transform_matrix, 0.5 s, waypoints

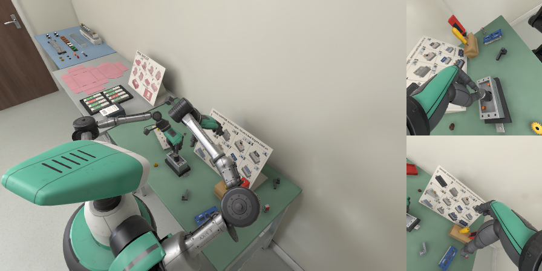R 429 39 415, 0 0 -100, 100 0 0, 96, tips 15 -12 123, 21 106 124, 4 106 125, -13 107 122, -28 104 102. L 428 279 127, 2 -5 -100, -27 96 -5, 0, tips 15 -37 124, 16 -53 126, 6 -45 63, -10 -43 56, -22 -42 51. Base. Camera 28 -443 1036, 45 55 -70, 77 -64 -1
right matrix: -0.001 1.000 -0.002 0.429 1.000 0.001 -0.001 0.039 -0.001 -0.002 -1.000 0.415; gripper: 0.096; thumb: 0.015 -0.012 0.123; index: 0.021 0.106 0.124; middle: 0.004 0.106 0.125; ring: -0.013 0.107 0.122; little: -0.028 0.104 0.102
left matrix: -0.963 -0.269 0.018 0.428 -0.270 0.962 -0.050 0.279 -0.003 -0.053 -0.999 0.127; gripper: 0.000; thumb: 0.015 -0.037 0.124; index: 0.016 -0.053 0.126; middle: 0.006 -0.045 0.063; ring: -0.010 -0.043 0.056; little: -0.022 -0.042 0.051
base: 0.000 0.000 0.000

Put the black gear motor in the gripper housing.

right matrix: -0.001 1.000 -0.002 0.429 1.000 0.001 -0.001 0.040 -0.001 -0.002 -1.000 0.415
left matrix: -0.963 -0.270 0.018 0.428 -0.270 0.961 -0.063 0.279 0.000 -0.065 -0.998 0.119; gripper: 0.001; thumb: 0.016 -0.045 0.122; index: 0.017 -0.044 0.123; middle: 0.006 -0.044 0.063; ring: -0.010 -0.042 0.056; little: -0.021 -0.041 0.051
